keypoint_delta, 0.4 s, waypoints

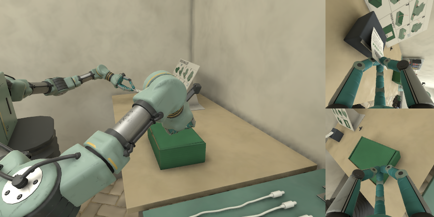R 50 272 590, 21 66 72, 25 68 -69, 0, tips 0 -6 146, 7 5 147, -7 5 147. L -209 329 1303, 86 46 -21, 49 -86 14, 0, tips 0 9 146, 4 -3 145, -7 -3 147. Base. Camera 441, -1 34 94, 100 3 0

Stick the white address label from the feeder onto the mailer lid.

R500500500499497503501503496t500503498i496498498m504498498 L504431437494513497491512496t500492496i491505495m512506493 B500500500
